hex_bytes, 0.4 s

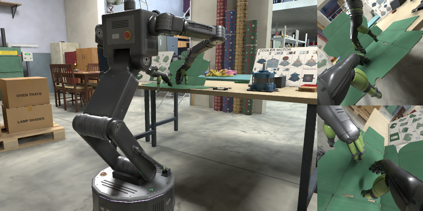R 166 158 1769, 6 100 -8, -62 10 77, 70, tips 15 5 125, 21 89 126, 4 89 125, -12 90 122, -28 91 108. L 40 189 1727, 23 96 16, -79 28 -55, 96, tips 15 12 123, 21 -106 124, 4 -106 125, -12 -106 122, -28 -104 102. Base. Camera 968, 0 18 98, 100 1 0

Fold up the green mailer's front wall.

81181592B80080080045480080080080080080080080080080080080080080080080980D7F4800800800120800800800800800800800800800800800800800800800800800800
